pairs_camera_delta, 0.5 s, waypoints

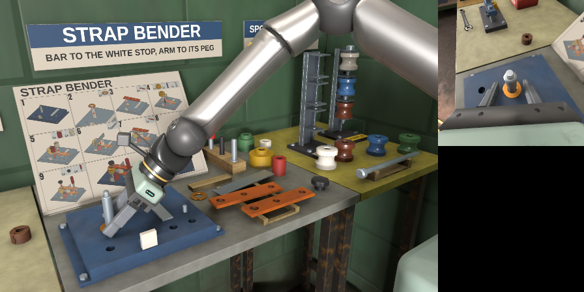R -212 147 684, -67 74 3, -30 -31 90, 52. Camera 404, -2 -94 -33

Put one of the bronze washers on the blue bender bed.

position x=+19 y=-17 z=+2 rotation rx=-0.2 ry=-0.6 rz=-0.2 grip=+1
